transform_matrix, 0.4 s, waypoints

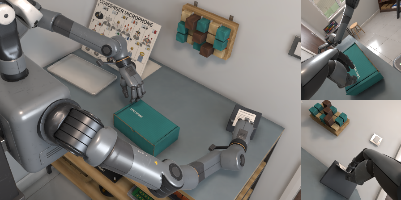R 752 -389 82, 76 22 -61, 59 17 79, 4, tips 17 34 124, 24 54 125, 6 55 125, -13 52 121. L 496 9 144, -1 -1 -100, 4 100 -1, 22, tips 17 -28 123, 25 -66 125, 6 -66 125, -14 -67 121. Camera -245 -700 1059, 58 47 -67, 67 -73 7
right matrix: -0.279 0.587 0.760 0.752 0.960 0.171 0.221 -0.389 0.000 0.792 -0.611 0.082; gripper: 0.004; thumb: 0.017 0.034 0.124; index: 0.024 0.054 0.125; middle: 0.006 0.055 0.125; ring: -0.013 0.052 0.121
left matrix: -0.999 0.038 -0.006 0.496 0.038 0.999 -0.007 0.009 0.005 -0.007 -1.000 0.144; gripper: 0.022; thumb: 0.017 -0.028 0.123; index: 0.025 -0.066 0.125; middle: 0.006 -0.066 0.125; ring: -0.014 -0.067 0.121

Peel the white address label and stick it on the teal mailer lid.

right matrix: -0.280 0.562 0.778 0.752 0.960 0.161 0.228 -0.390 0.003 0.811 -0.585 0.089; gripper: 0.000; thumb: 0.018 0.042 0.121; index: 0.023 0.047 0.123; middle: 0.006 0.053 0.123; ring: -0.013 0.049 0.120
left matrix: -0.999 0.037 -0.007 0.496 0.037 0.999 -0.007 0.009 0.006 -0.007 -1.000 0.143; thumb: 0.017 -0.027 0.124; index: 0.025 -0.065 0.124
